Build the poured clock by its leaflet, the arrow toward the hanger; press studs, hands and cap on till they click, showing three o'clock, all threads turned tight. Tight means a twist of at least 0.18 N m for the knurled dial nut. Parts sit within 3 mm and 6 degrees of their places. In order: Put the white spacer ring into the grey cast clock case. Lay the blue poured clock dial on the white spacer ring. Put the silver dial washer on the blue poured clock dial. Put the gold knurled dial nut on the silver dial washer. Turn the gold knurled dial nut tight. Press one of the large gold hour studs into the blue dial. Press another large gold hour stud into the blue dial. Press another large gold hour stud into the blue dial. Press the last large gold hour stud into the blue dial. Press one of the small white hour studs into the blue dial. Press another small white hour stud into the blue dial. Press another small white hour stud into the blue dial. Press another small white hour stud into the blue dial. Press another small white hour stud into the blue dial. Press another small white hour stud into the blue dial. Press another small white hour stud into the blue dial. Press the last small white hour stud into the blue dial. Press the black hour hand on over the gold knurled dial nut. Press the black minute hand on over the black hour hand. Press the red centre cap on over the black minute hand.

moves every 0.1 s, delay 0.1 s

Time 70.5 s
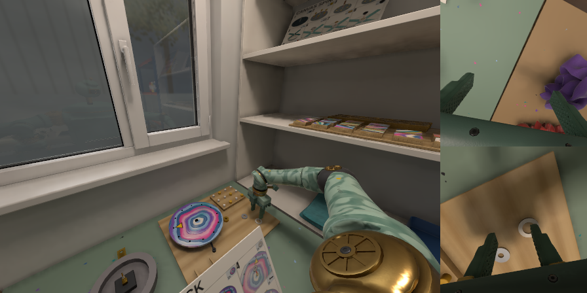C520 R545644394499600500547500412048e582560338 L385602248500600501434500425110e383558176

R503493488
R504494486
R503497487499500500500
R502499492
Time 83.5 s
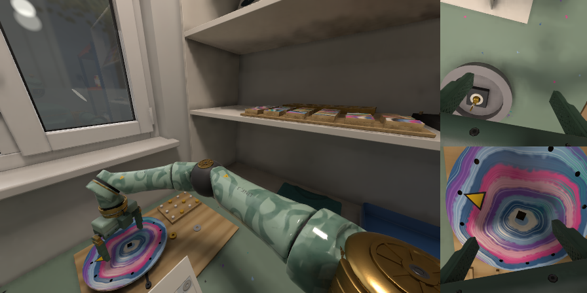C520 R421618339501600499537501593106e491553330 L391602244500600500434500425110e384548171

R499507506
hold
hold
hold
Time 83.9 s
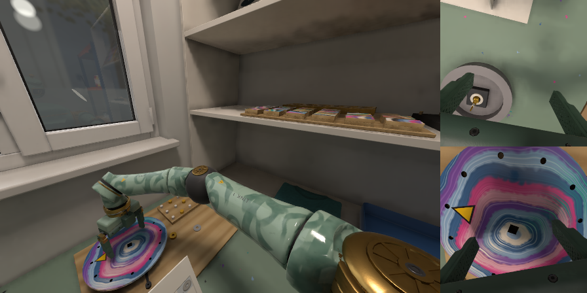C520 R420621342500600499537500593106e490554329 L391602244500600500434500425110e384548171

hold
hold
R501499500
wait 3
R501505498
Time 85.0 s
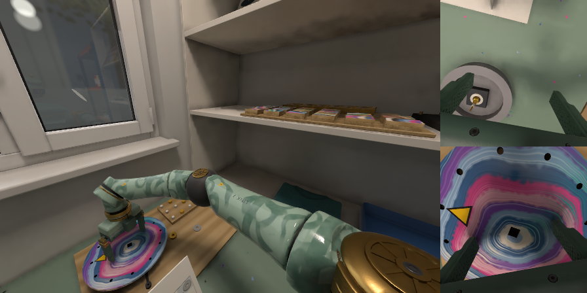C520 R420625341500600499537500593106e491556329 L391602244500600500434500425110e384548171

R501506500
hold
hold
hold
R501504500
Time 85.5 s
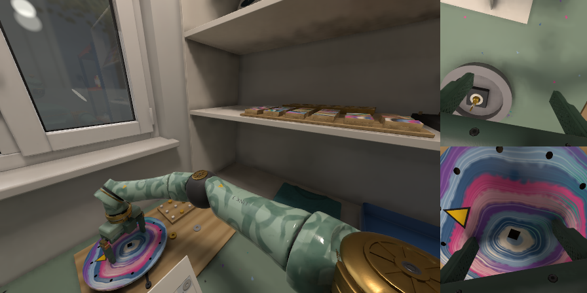C520 R420626341500600500537500593106e490558329 L391602244500600500434500425110e384548172

R501506500
R502506499499504500500
R503507497499512500500
R505507496499517500500
R506507495499520500500
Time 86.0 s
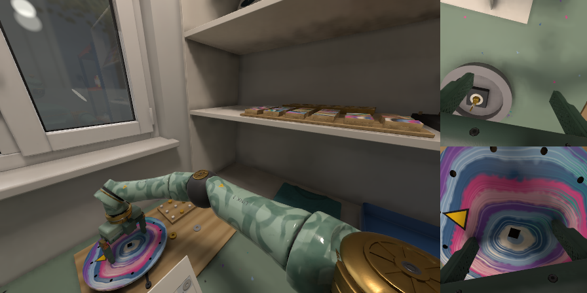C520 R421626341500600500546500589106e491558329 L391602244500600500434500425110e384548172

R506507495499520499500
R507507495499521499500
R507508495499521500500
R507509495499520500500
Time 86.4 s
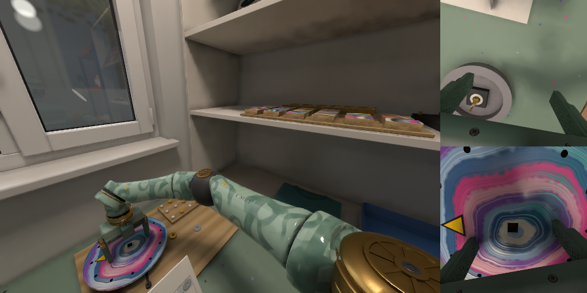C520 R423626339500600500571500571106e494558332 L391602244500600500434500425110e384548172

R507508494499520499500
R507508494499520500500
R506508495499520500500
R506507493498520500500
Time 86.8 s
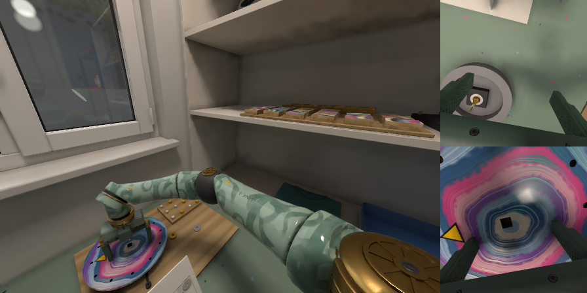C520 R424626338500600501585500552105e495558333 L391602244500600500434500425110e384548172

R506507494499520500500
R506507495499519500500
R505507496499515500500
hold
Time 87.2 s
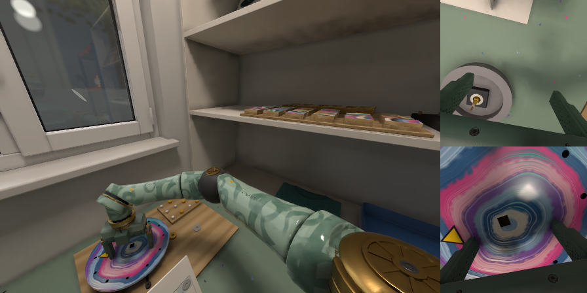C520 R426626336500600500597500525106e498559335 L391602244500600500434500425110e384548172

hold
hold
R502494499
R502480501
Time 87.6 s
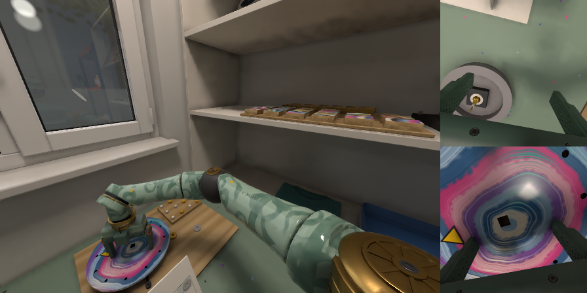C520 R427625335501600500597499523106e498558335 L391602244500600500434500425110e384548171

R501464512
R503459520499500501500
R503465522
R503476518
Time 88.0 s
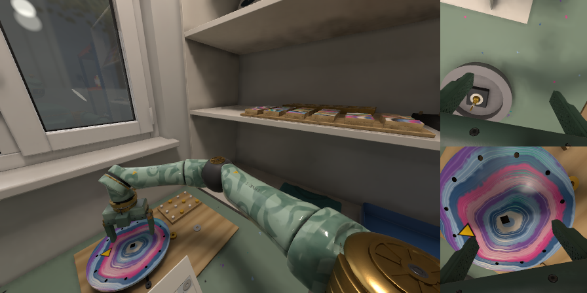C520 R428612342500600499597501523106e500552336 L391602244500600500434500425110e384548171

R501488509
R501496503
R500499500
hold
B500499500
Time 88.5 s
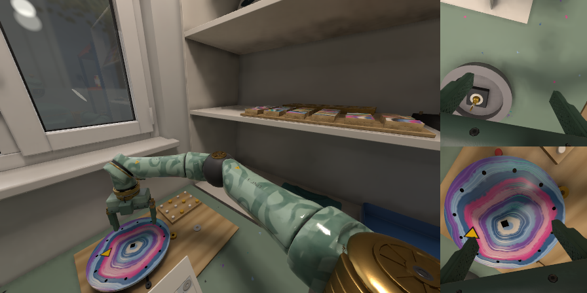C520 R428607345500600499597500523106e500548337 L391602244500600500434500425110e384548171

B501491501
B503481502
L502499502500500501500 B504478503
B503484502
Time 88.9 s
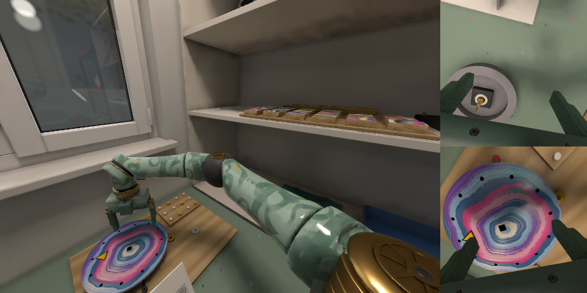C520 R428607345500600499597500523106e500548336 L391602244500600500434501425110e383548170

hold
hold
hold
hold
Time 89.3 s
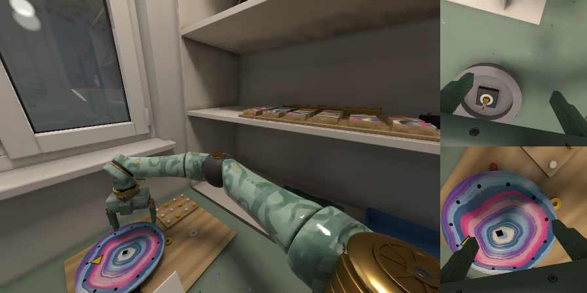C520 R428607345500600499597500523106e501548337 L391602244500600501434500425110e384548172

hold
hold
hold
R500503500 L500503500
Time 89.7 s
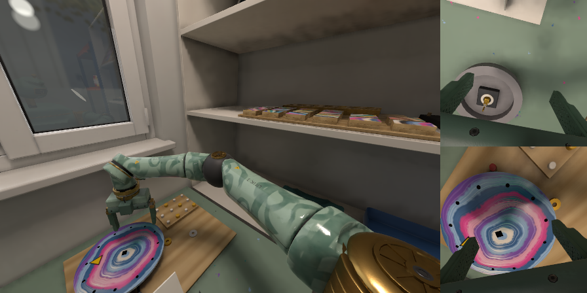C520 R428607345500600499597500523106e500548337 L391602244500600500434500425110e384548171

R500511500e499507503 L500511500e498506501
R500518500e499513507 L500517500e496511501
R500519500e500515510 L500518500e495514501
R500512500e501510508 L501511500e496510500
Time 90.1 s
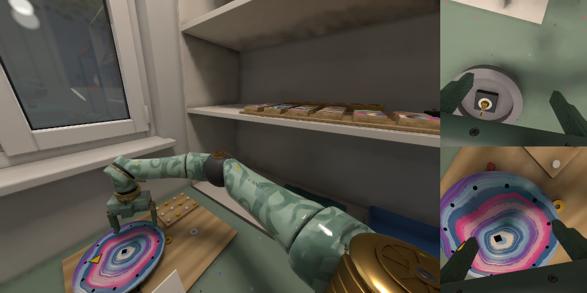C520 R430609343500600499597500523106e502547337 L393603242500600500434500425110e385546170

R501502499 Le498503500
R502497499
hold
hold
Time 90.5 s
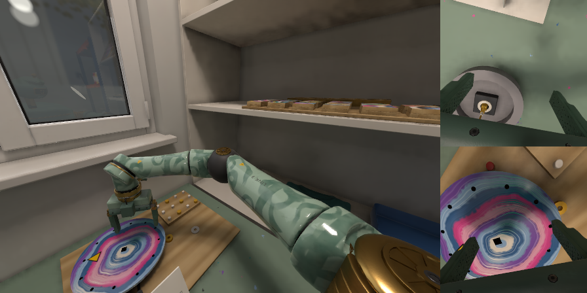C520 R431607342500600499597501523106e503546338 L394601241500600501434500425110e385545169

hold
hold
Le501487501
Le502476501
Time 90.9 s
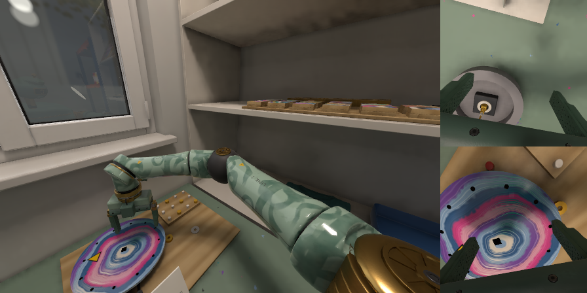C520 R431607342500600499597500523106e503546338 L394601241500600500434500425110e385545169

Le504469503
Le505468505
Le505470505
Le507471506
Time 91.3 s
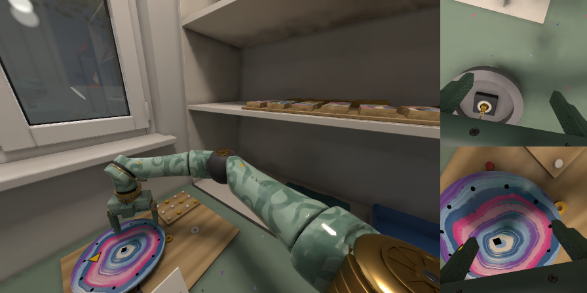C520 R431608343500600499597500523106e503546337 L393602241500600500434500425110e386533170

Le509468508
Le511466511
L500499499e513466512
Le515466514
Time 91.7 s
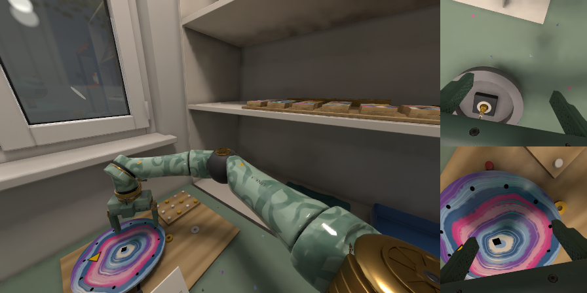C520 R431607342500600499597500523106e503546337 L394602241500600501434500425110e390520174

Le513474513
hold
hold
hold
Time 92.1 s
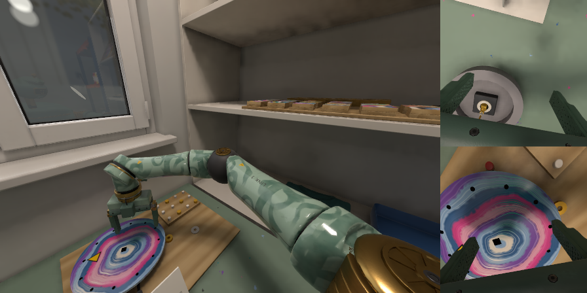C520 R431607342500600499597500523106e503546337 L394601241500600501434500425110e395509178

R501499504500480500495 L504501511500508500495e495509508
R502499508500460500490 L508502525500518500485e490519517
R502500511500451500500 L513504541500528500500e486531529
R502500511501451500495 L515504552500536500489e489533541
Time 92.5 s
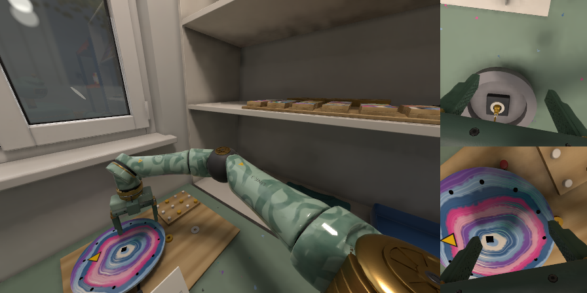C520 R432607345501600499576500565096e503545337 L397602251500600500418500443095e392517185

R502499510500451500500e500498499 L517505558500540500500e497527551
R502499510500451500495e499497499 L519506560500542500489
R502500511500451500500e499496498 L519506561501543500500
R502500510501451500495 L519508561501542500497
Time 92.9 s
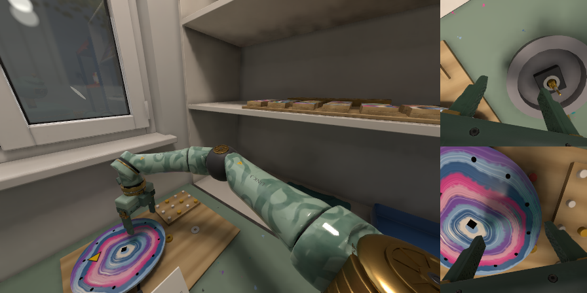C520 R432607350502600499514501599086e502543337 L404605276500600499400500500073e393527208

R502500509501451500500 L517515556501532500500
R502501510501451500495 L515522548501519500500
R501502509500451500500 L510522535501509501500
R502502508500451500495 L507517523
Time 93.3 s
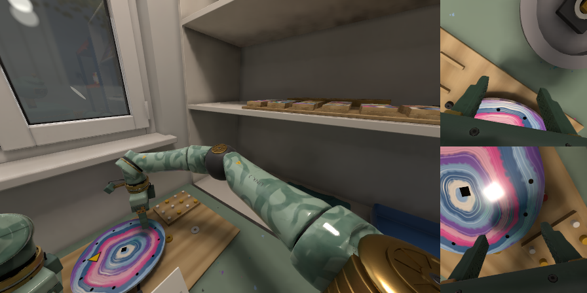C520 R433608354501600500445501583076e502543336 L410613296501600499406501533070e401539227

R502502508501451500500 L504509511
R502503509501454500500
R502507513500470500500 L499500500
R503512517500487500500
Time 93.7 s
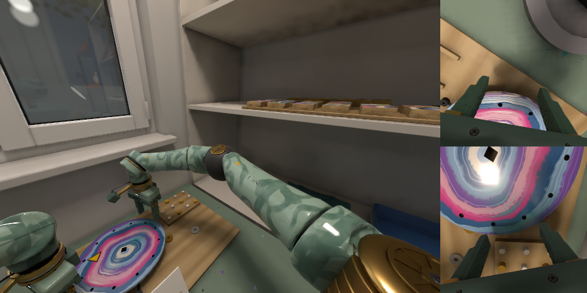C520 R433610359501600501407500536071e501544336 L411615299500600500406500533070e403541230

R503517517
R503518515
R502510509
hold
